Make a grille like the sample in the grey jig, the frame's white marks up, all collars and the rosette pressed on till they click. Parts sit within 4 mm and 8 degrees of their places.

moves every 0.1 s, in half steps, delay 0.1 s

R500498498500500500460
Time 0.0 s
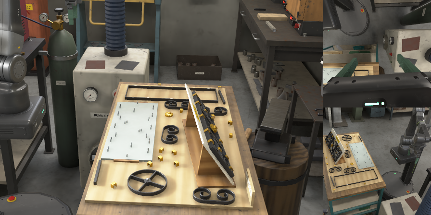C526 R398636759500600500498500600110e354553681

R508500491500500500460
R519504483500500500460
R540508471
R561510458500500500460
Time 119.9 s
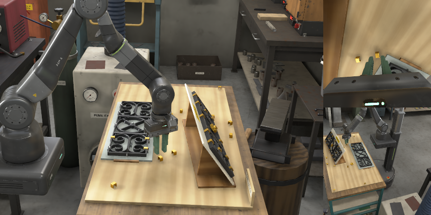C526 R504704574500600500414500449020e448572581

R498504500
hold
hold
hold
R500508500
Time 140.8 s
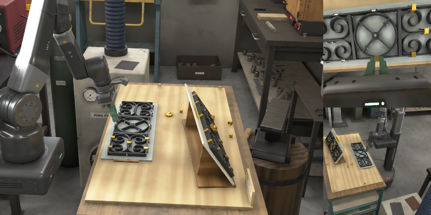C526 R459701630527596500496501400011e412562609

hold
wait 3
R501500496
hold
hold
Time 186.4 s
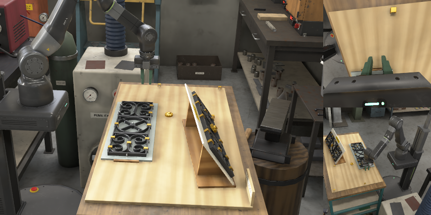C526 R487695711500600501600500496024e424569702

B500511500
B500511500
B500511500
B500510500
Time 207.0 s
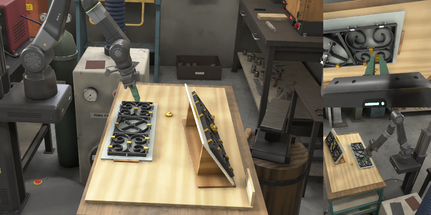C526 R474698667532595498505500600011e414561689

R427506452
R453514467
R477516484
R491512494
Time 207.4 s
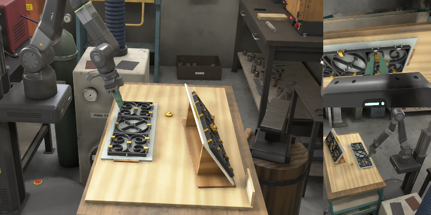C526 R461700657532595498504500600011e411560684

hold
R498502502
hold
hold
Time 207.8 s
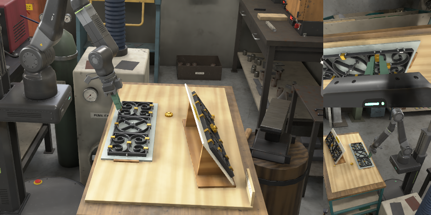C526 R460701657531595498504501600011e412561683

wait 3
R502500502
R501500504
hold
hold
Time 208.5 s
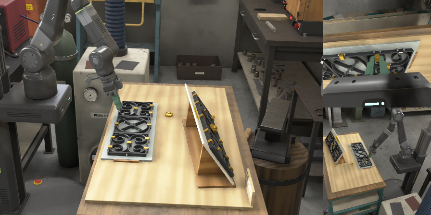C526 R461701658531595498504501600011e413561683

hold
R498504500500498498500
R498510502
R500514502500500498500
R500514502
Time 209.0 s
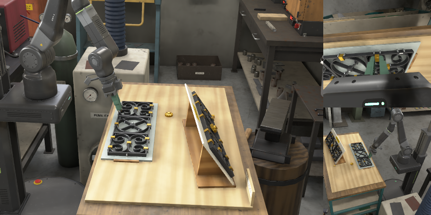C526 R461703658532595499504500600011e414562683

R498512500
R498510500
hold
hold
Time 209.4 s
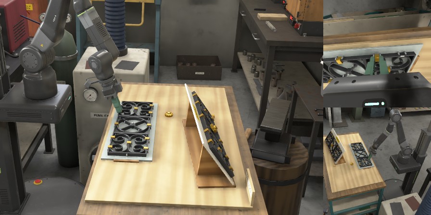C526 R461705658533594499504500600011e416563682

R498502502500500500510
R498502502500500500506
hold
hold
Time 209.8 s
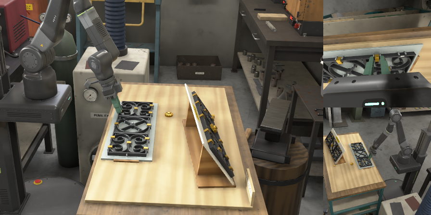C526 R461705658533594499504500600022e416563682

R500502500
R500500500
R500500500
hold
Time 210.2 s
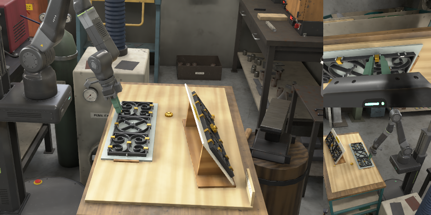C526 R461705658533594499504500600017e416563682

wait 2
R498498502
R498490502
R500484502500500502500
R500488502500500512500
R500496502502500523500
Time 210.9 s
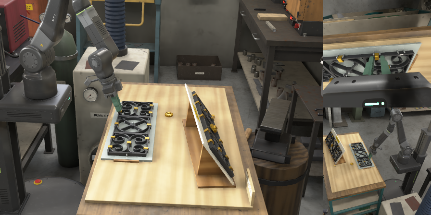C526 R460703658529596499504500600017e415562683

R500500500501500527500
R498500500501500529500
R500500500501500529500
R500500502499500528500
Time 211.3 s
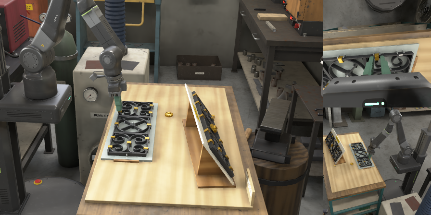C526 R461703658508600500504500600017e419564684

R499502514501500518500
R500502522
R499508516
R497514508
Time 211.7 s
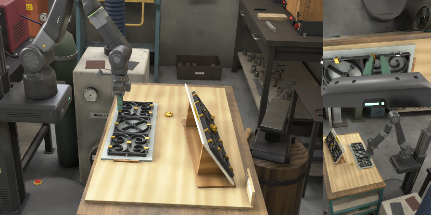C526 R461705661500600500504500600017e422565685

R498520502
R498528502
R498528502
hold
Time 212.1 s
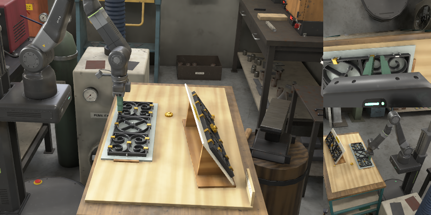C526 R461705661500600499504501600017e423566685

hold
R498510500
R502494500502502500500
R523480506502512498500
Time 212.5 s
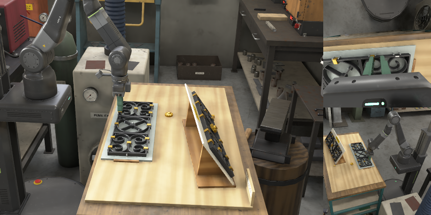C526 R461705661500600499504501600017e422566686

R550470513501524494503
R570476517499532494500
R578486516499536494500
R582494517499536492500
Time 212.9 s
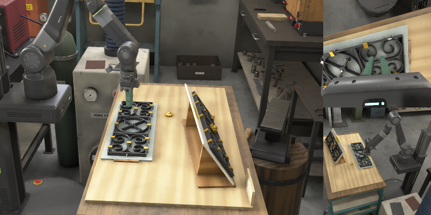C526 R475700664504600498527501596020e424566688

R582496517498536491500
R582498517497536493500
R582498517497536493500
R580498517498536491500
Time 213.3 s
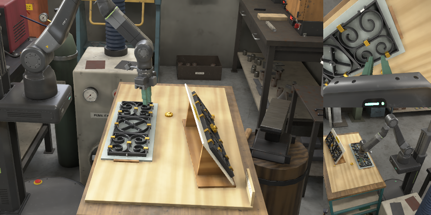C526 R494700668508600495552501585020e432572691

R581498515497538493500
R581498511495538493500
R582498509495536493500
R580498505495536495500
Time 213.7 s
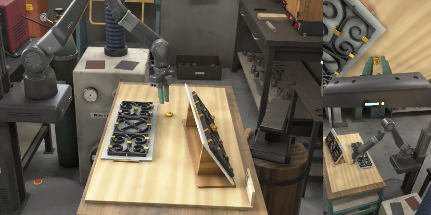C526 R513699670510599489574500567020e441579694

R581498501495536495500
R582498495493536495500
R581498488493536495500
R580500484493536495500
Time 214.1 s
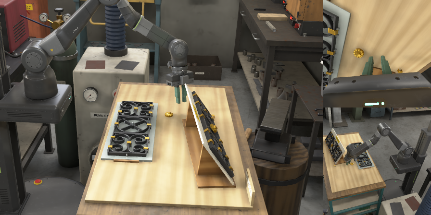C526 R531699669508598481590501543020e452590696

R579500480494536497500
R578500476494536497500
R576504471494534497500
R574510471496520497500
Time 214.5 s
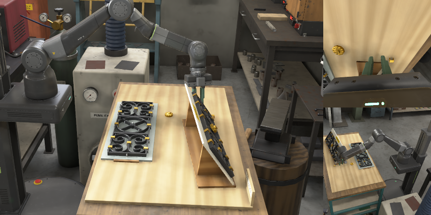C526 R551700663503597475599500515020e463607695

R569518470
R545520478498500500500
R519520485
R503512492
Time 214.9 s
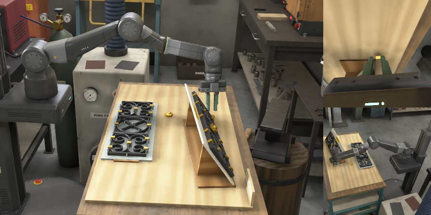C526 R560705659503597474599501514020e470624693

hold
hold
hold
R500506500500498498500
R500512500
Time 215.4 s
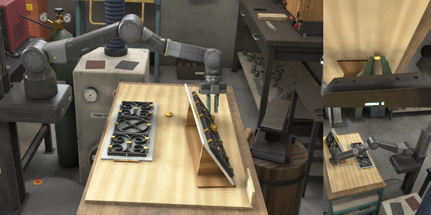C526 R560705659504597474599500515020e470624692

R498514500
R498510500
R498506500
hold
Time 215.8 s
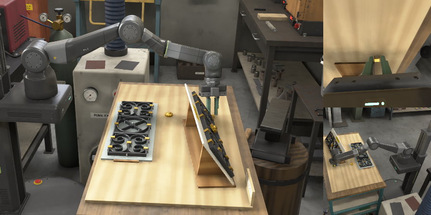C526 R560708659504597474599500515020e471625692

hold
R498498500500500500486
hold
hold
hold
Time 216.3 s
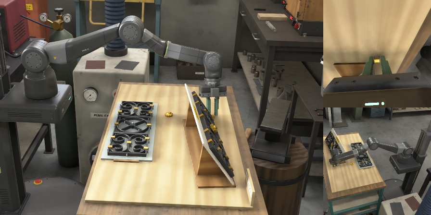C526 R560708658504597474599500515015e471625692

hold
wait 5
R496496499
hold
hold
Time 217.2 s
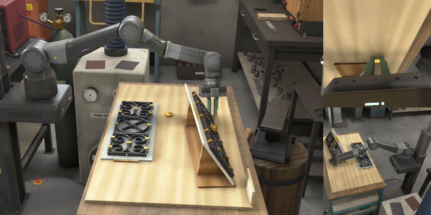C526 R560708658504597474599500515015e471625692

hold
R497484504
R493466507
R474458511500502498500
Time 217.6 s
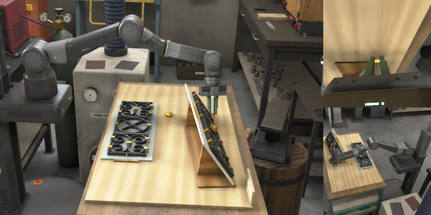C526 R559705659504597474599500515015e470622693

R450462517
R425472521500504500500
R404484523500506502500
R394492523500506502500
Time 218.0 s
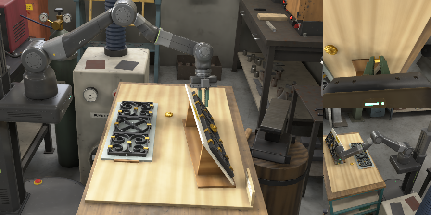C526 R544699663504596474599499512015e460602695

R394494521500506502500
R395496519502506502500
R393498517502506500500
R393498517500508500500
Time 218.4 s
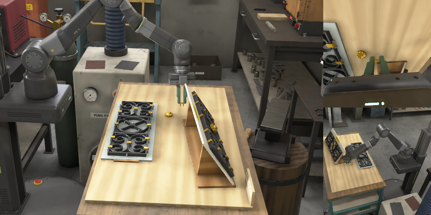C526 R521699668503597474600499508015e448585697

R393498517500508502500
R394498515500506502500
R394498515500506500500
R394498515500506500500
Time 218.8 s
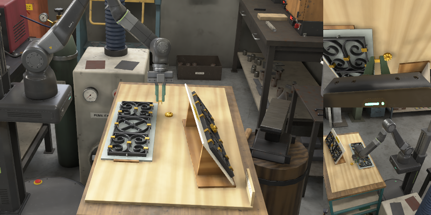C526 R495698672501596474600499502015e436574699

R394498515500506502500
R394498515502506502500
R394500513502506500500
R402502513500506500500
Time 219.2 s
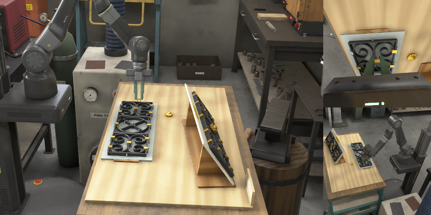C526 R474698674500597474600499498015e424566700

R417506511500504502500
R446510506500502502500
R471512503
R487510502
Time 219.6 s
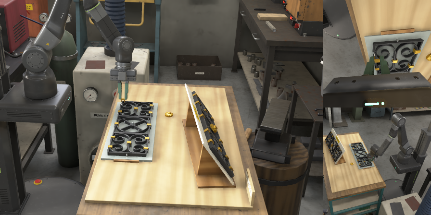C526 R462700676499596474600500496015e419564701

hold
R500500500
hold
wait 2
R500506502
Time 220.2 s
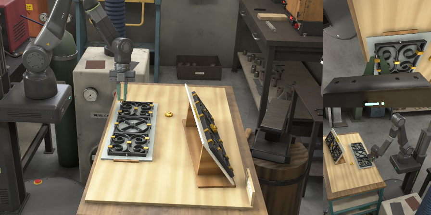C526 R462701676499596474600500496015e420564702

R499512504
R500512502500502498500
R498510500
R498510500
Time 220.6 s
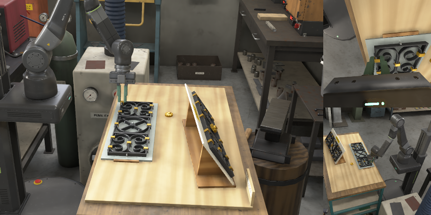C526 R462704677499597474600499495015e422565702

R498510500
R498512500
hold
hold
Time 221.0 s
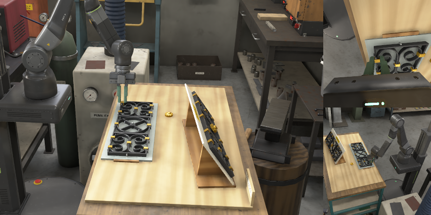C526 R462704677500596473600499496015e423565702

R496502499
R496494499
R497494495
R497496493
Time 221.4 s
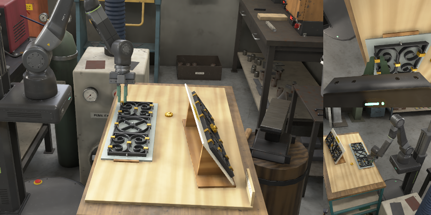C526 R462703676499597474600499495015e422565702

hold
R498498498
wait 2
R500500502500498500500
R499502504500498502500
